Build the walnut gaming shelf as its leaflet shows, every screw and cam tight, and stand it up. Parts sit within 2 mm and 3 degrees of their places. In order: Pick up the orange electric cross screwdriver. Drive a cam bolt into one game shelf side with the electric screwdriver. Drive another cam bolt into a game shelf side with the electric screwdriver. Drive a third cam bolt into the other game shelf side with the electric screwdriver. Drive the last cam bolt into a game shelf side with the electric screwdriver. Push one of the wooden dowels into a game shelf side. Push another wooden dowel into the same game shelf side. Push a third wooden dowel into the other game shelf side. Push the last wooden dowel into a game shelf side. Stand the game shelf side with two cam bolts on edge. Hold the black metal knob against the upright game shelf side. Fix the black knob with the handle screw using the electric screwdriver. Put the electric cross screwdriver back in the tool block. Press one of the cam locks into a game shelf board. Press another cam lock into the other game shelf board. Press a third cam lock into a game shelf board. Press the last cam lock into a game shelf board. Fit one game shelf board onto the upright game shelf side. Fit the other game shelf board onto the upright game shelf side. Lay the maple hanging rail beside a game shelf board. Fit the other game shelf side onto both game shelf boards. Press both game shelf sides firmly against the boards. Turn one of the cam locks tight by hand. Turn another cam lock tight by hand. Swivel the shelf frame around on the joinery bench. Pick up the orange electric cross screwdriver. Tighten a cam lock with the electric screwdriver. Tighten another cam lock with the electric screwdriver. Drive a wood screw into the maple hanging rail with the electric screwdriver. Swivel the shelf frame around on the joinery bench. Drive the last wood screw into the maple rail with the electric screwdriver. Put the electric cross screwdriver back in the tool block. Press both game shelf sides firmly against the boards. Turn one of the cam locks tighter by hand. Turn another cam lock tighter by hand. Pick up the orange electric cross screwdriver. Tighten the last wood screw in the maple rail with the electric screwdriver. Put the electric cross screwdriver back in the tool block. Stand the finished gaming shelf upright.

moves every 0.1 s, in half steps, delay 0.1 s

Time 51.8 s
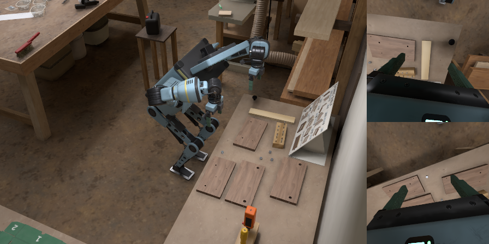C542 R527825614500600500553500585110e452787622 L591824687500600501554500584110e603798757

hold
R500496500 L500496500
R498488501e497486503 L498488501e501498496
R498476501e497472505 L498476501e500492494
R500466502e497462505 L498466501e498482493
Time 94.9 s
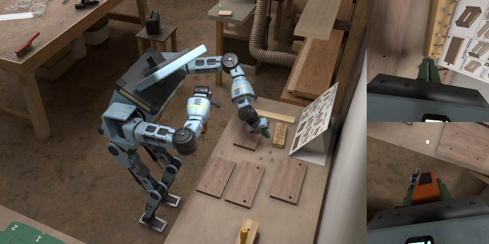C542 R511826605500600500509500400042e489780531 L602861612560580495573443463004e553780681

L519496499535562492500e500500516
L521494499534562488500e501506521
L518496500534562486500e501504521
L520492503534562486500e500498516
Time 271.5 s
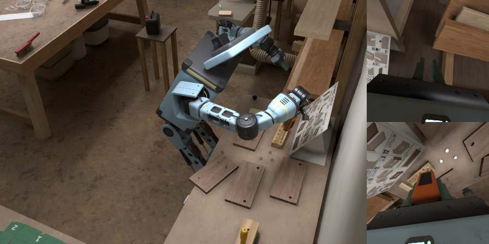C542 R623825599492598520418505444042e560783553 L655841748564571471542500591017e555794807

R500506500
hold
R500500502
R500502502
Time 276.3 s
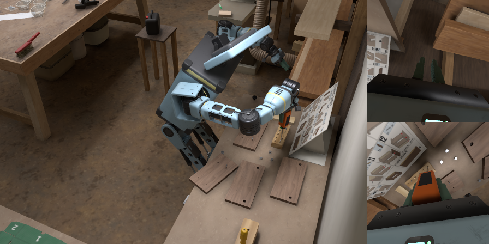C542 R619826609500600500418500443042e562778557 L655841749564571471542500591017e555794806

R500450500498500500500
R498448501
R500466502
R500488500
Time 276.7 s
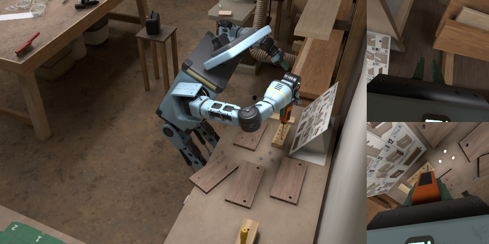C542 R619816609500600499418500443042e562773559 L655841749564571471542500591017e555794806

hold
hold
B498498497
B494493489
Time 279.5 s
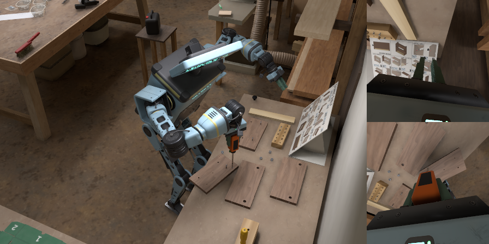C542 R543818559501600499410501456042e479776525 L640841696554571454564500577017e559794778

R391514450500484502500
R393516451500486502500
R401512457500488502500
R427508470500490502500
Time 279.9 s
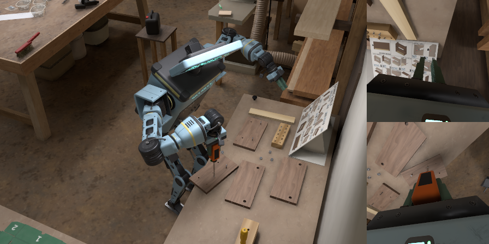C542 R517822548501600500416500445042e447782519 L640841695554571454564500577017e559794778

R455504481
R480500491500498500500
hold
hold
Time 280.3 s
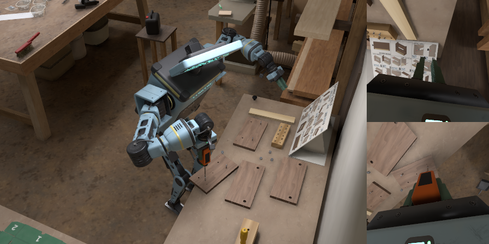C542 R511823546500600500418500443042e440783520 L640841696554571455564500577017e559794778

hold
hold
hold
R502498499
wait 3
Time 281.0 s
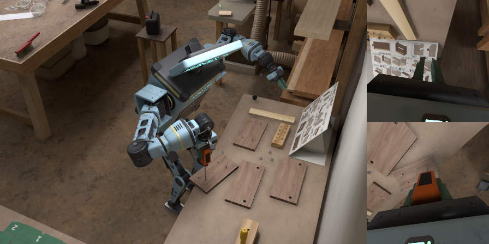C542 R511823546500600500418500443042e440783520 L640841696554571455564500577017e559794778

R502504500
R507512498502500500500
R509520496e508502500
R509522496501498502500e504500499
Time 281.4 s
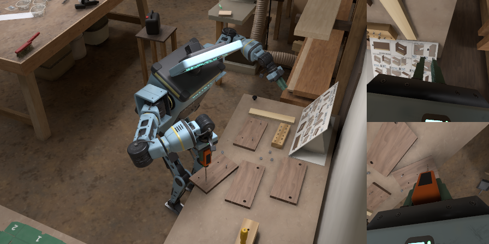C542 R512825545500600500418500443042e441784520 L640841696554571455564500577017e559794778

R505516497
R504510499
R500508500
R500500500
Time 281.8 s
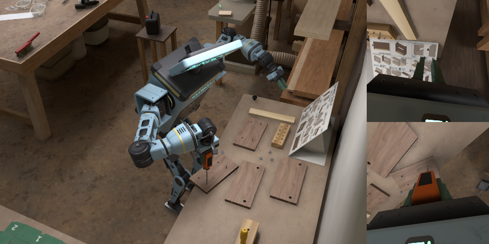C542 R513829545499600501418500442042e441784520 L640841696554571455564500577017e559793778

hold
hold
hold
R500500500
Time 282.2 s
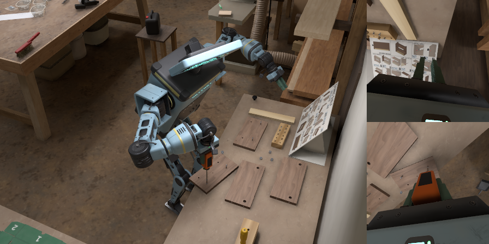C542 R513829545499600501418500442042e441785520 L640841696554571455564500577017e559793778

R500502500
R500502500
hold
hold
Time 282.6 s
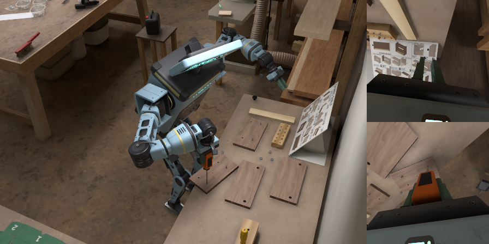C542 R513829545499600501418500442042e441785520 L640841696554571455564500577017e559793778

R500504500
R500508500
R500512500
R500514500
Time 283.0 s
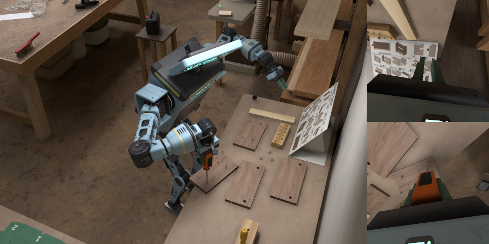C542 R513829545500600500419500442042e441785520 L640841696554571454564500577017e559793778

R498516500
hold
hold
hold
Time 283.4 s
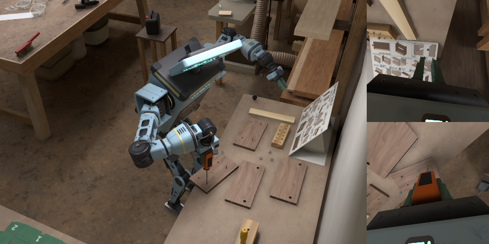C542 R513829545499600500419499442042e442785520 L640841696554571454564500577017e559793778

hold
R500514500
hold
R500514500
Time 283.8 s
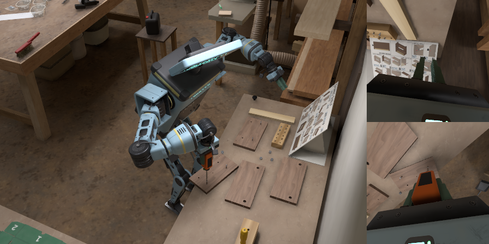C542 R513830545499600500419499442042e442785520 L640841696554571454564500577017e559793778

hold
hold
hold
hold
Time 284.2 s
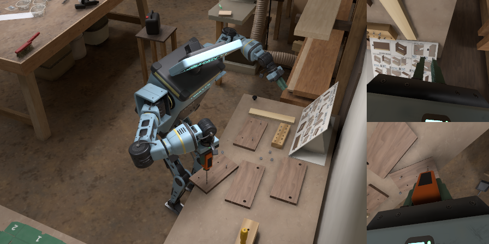C542 R513830545499600500419499441042e442785520 L640841696554571454564500577017e559794778

hold
R500514500
R500518500
R500524500
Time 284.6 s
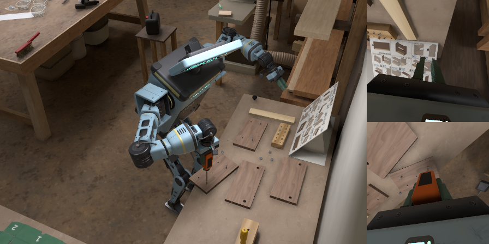C542 R513830545499600500419499441042e442785520 L640841696554571454564500577017e559793778

R500528500
R500530500
R500530500
R500530500502504499500
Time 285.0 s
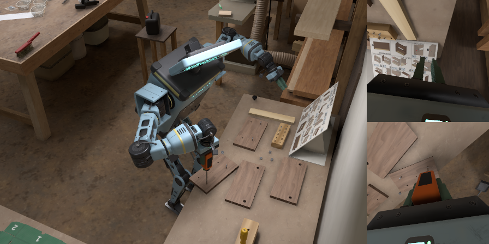C542 R513830545499600500419499441042e442785520 L640841696554571454564500577017e559793778

hold
hold
hold
hold
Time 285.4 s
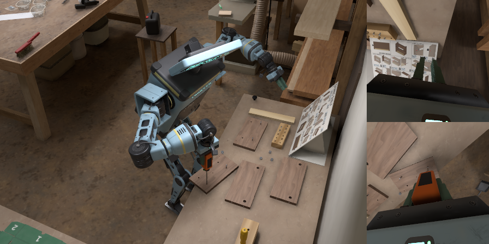C542 R513831545499600499419499442042e442786520 L640841696554571454564500577017e559793778

hold
hold
hold
R502526500
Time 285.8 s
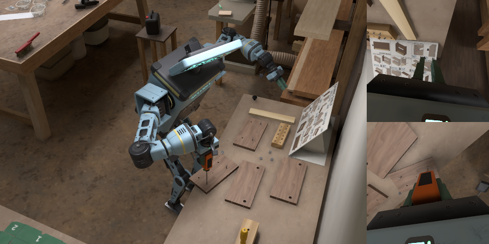C542 R513831545499600499419499441042e442786520 L640841696554571454564500577017e559793778

R502528500
R500530500
R500532498
hold
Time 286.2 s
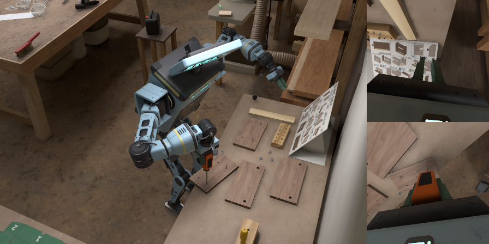C542 R513831545499600499419499441042e442786520 L640841696554570454564500577017e559793778

R500534498
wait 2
R500530500 L498506475505502505504
R500524500 L496514450512504511500
R500514498 L494522418518508517500
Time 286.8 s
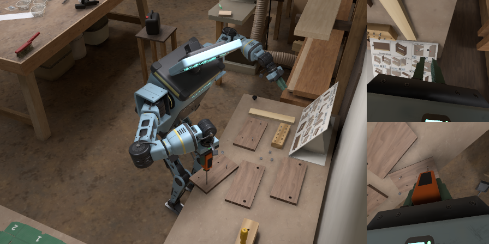C542 R513831545499600499419499441042e442786520 L639842693552573456565500576022e565793776

R500502498 L491528397525510523500
R500486500 L486530389529512526500
R500470502 L484530391527512525500
R500456502 L483528393527512525500
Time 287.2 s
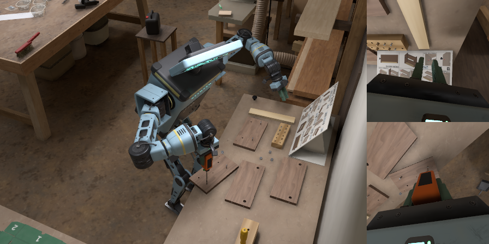C542 R513830545499600500418499443042e441786520 L637848674538586466570498571021e585790763

R500458500 L483530393527512525500e602484365
R500474500 L486528391527512523500
L486526391527512523500
L482528397525510525500
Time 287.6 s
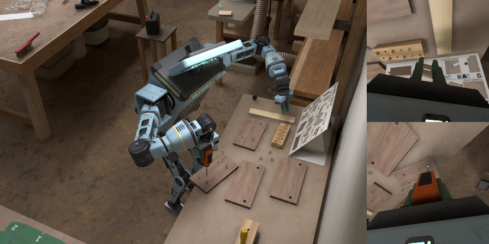C542 R513823545500600501418500443042e442783520 L634854650518597482577497564021e607787735

L486522408521510522500
L490516432517508515500
L494510457510504509500
L497506481
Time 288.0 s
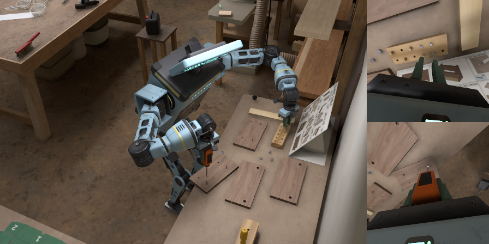C542 R513823545500600501418500443042e442783520 L630859630501600500581499558021e615789704

hold
hold
hold
hold
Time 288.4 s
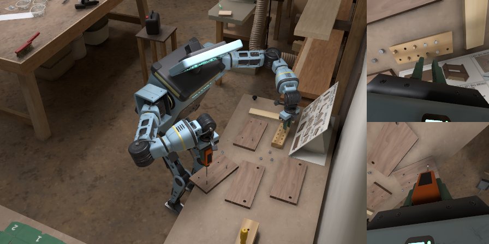C542 R513823545500600501418500443042e442783520 L630860628500600500582500558021e615789703

hold
hold
L501502502
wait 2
L500500500
hold
L500502500
L495512503500502500500
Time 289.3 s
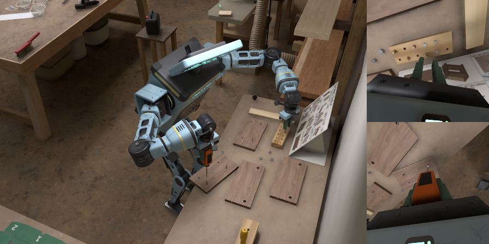C542 R513823545500600501418500443042e442783520 L630860628500600500582500558021e615789703

L491526504
L493534502e500510498
L498536501e500508492
L500528500
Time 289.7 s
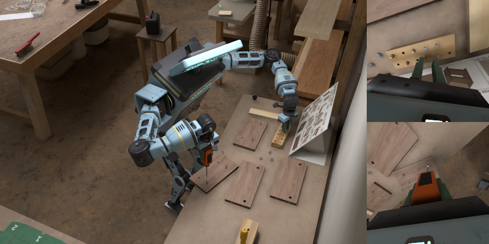C542 R513823545499600501418500443042e442783520 L629866629500600500582500557021e615791703

L500518500
L498510501
L500502500
L500500500
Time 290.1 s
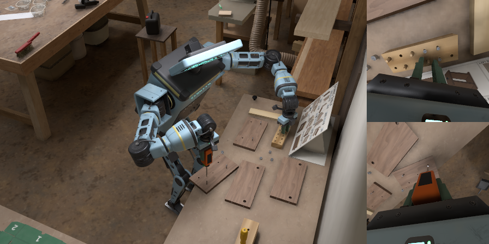C542 R513823545500600501418500443042e442783520 L629869629500600500582500557021e615792702

hold
L500500500500500502478
hold
hold
hold
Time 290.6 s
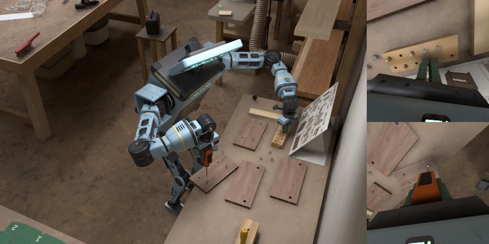C542 R513823545500600501418500443042e442783520 L629869629499600500582501557006e615792702

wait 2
L500492500
R500498500 L500482500
L500466500
L496454501
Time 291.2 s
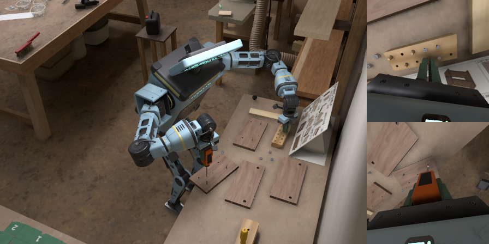C542 R513823545500600501418500443042e442783520 L629865629499600500582501557006e615790703

L480448499
L457452498
L425476496
L399500493502500500500e501492496
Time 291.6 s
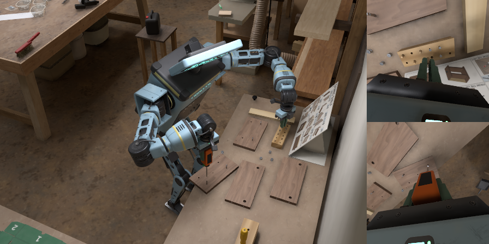C542 R513823545500600501418500443042e442783520 L619856628500600500582500557006e615787705

L386512494e501494486
L384512494
L384512494
L384514494
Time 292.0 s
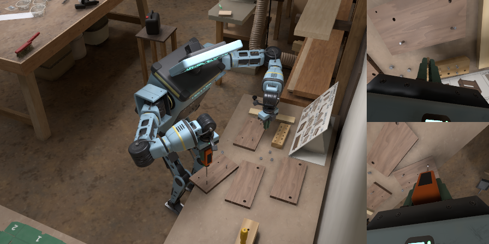C542 R513823545500600501418500443042e442783520 L597858627500600500582500557006e615786702

L386512492500500500500
L393514492e497504439
L421520493e495506447
L454524495e496514466
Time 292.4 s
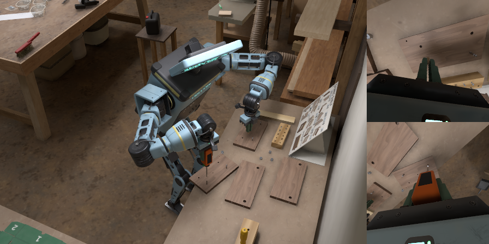C542 R513823545500600501418500443042e442783520 L572861626501600500582499557006e614789688

L480518497e498514485
hold
hold
hold
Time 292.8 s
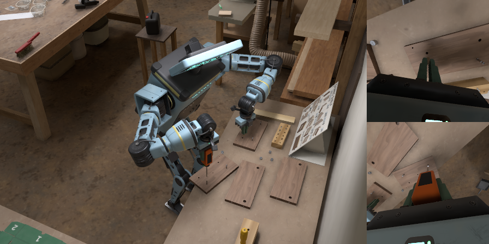C542 R513823545500600501418500443042e442783520 L569864625500600500582500557006e614790686

L498508501
L493516502
L493522504
L492524506
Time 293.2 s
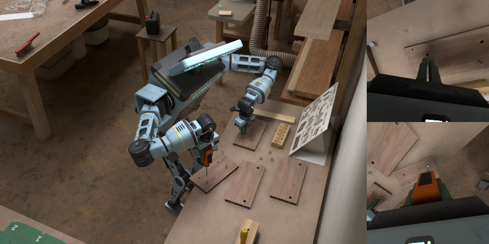C542 R513823545500600501418500443042e442783520 L569866626500600500582500557006e614792686

L495520505
L498514501
L500510500
hold
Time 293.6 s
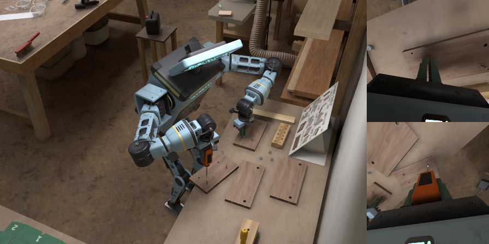C542 R513823545500600501418500443042e442783520 L568869626500600500582500557006e614794685

L502512500
hold
hold
L500508500
L500504500
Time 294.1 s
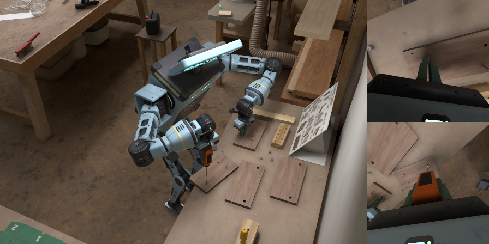C542 R513823545500600501418500443042e442783520 L568869626500600500582500557006e614794686

L500500500
L500496500
hold
hold
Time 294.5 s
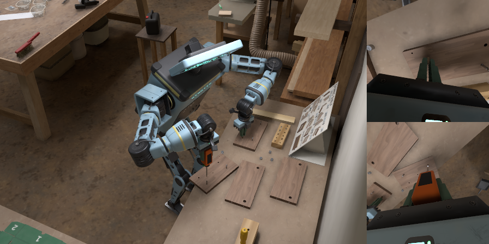C542 R513823545500600501418500443042e442783520 L568869626500600500582500557006e614794686

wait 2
L502504500
L502506500
L500506500
L500506500
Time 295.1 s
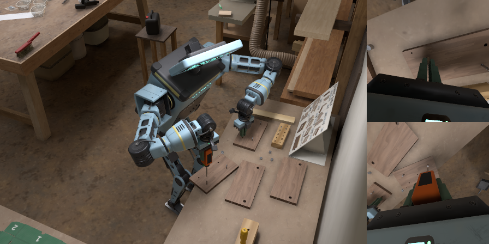C542 R513823545500600501418500443042e442783520 L568869626500600500582500557006e614794686

L500508500
hold
L500506500
hold
L500506502
hold
L502506500
L502506499
L500506498
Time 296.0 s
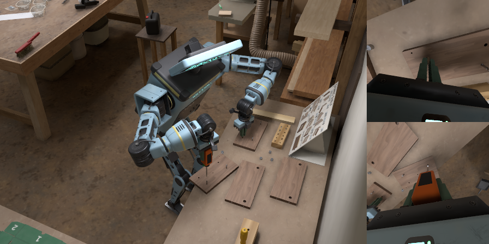C542 R513823545500600501418500443042e442783520 L568869626500600500582500557006e614794686

hold
L499506498
hold
L496506499
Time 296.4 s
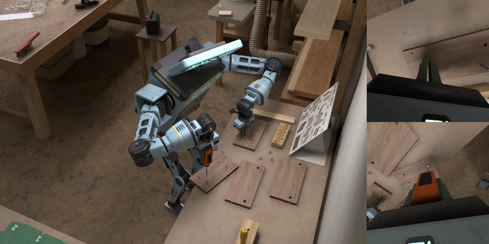C542 R513823545500600501418500443042e442783520 L568869626500600501582499557006e614794685

hold
L496506501
L497506503
hold
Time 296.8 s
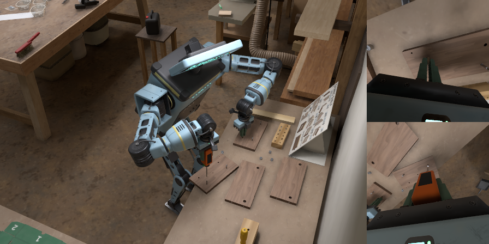C542 R513823545500600501418500443042e442783520 L568869626501600500582499557006e614794685

L497506505
L499506506
L501506504
L503508505
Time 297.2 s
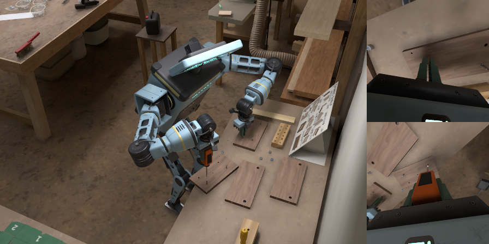C542 R513823545500600501418500443042e442783520 L568869627500600499582500557006e614794686

hold
L503506503
L506506501
L506508500
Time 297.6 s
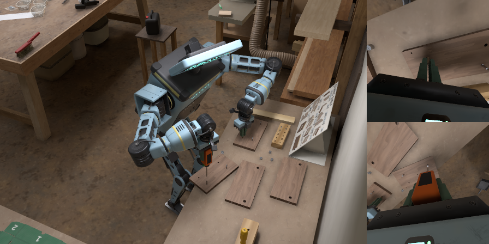C542 R513823545500600501418500443042e442783520 L568869627499600500582501557006e614794687

L504508499
L503506497
L501506494
hold
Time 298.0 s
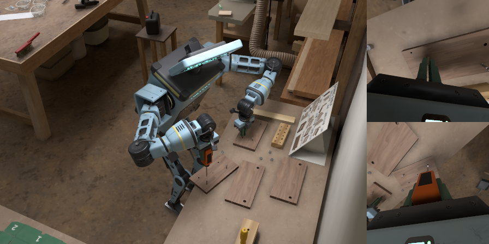C542 R513823545500600501418500443042e442783520 L568869626500600501582500557006e614794686

L497506495
hold
L494506499
L498504500
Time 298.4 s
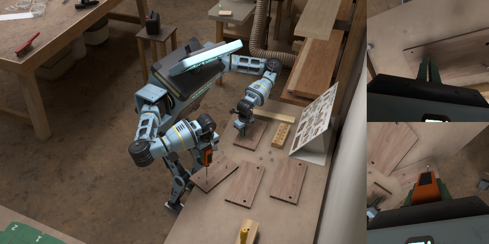C542 R513823545500600501418500443042e442783520 L568870626500600500582500557006e614795685

L500502500
L500504500
L500508500
L500508500
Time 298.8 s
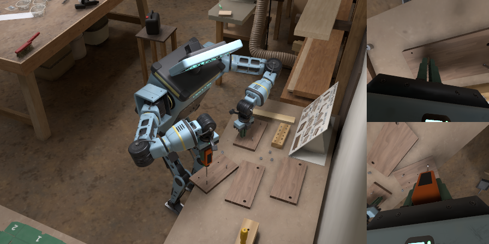C542 R513823545500600501418500443042e442783520 L568870625500600500582500557006e614795685

L500508502
L500508502
L500508500
L500510500
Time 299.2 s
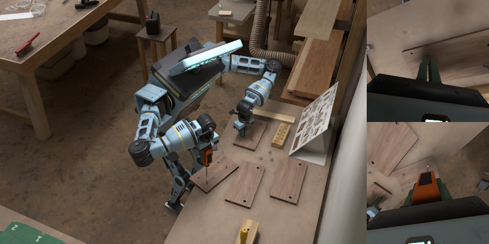C542 R513823545500600501418500443042e442783520 L568871626500600500582500557006e614796685

hold
L502510500
hold
L502510500
hold
